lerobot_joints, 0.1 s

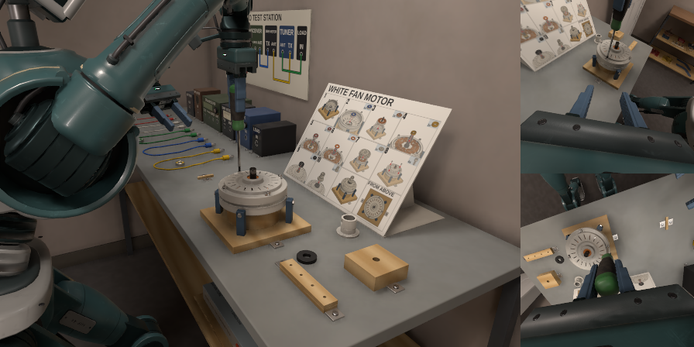R joints 134 1 -113 82 -42 80 70, 407 53 264, 0 1 -100, 5 100 1, 29. L joints 93 104 -90 137 -50 48 -48, 324 230 193, 33 -77 -55, -92 -40 1, 48. Torso joints 322. Base. Camera 50 -731 436, 44 82 -36, 88 -47 0
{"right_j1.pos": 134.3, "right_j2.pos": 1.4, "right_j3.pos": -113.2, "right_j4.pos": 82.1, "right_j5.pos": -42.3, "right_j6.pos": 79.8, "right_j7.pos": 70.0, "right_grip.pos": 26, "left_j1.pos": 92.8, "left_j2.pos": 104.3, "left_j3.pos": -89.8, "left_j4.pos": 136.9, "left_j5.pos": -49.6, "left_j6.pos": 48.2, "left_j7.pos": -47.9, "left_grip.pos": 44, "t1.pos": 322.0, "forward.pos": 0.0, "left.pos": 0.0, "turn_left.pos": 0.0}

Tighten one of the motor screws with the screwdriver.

{"right_j1.pos": 137.8, "right_j2.pos": -1.4, "right_j3.pos": -118.5, "right_j4.pos": 81.3, "right_j5.pos": -36.5, "right_j6.pos": 77.7, "right_j7.pos": 96.2, "right_grip.pos": 1, "left_j1.pos": 92.8, "left_j2.pos": 104.2, "left_j3.pos": -89.7, "left_j4.pos": 136.9, "left_j5.pos": -49.6, "left_j6.pos": 48.3, "left_j7.pos": -47.7, "left_grip.pos": 44, "t1.pos": 321.7, "forward.pos": 0.0, "left.pos": 0.2, "turn_left.pos": 0.0}
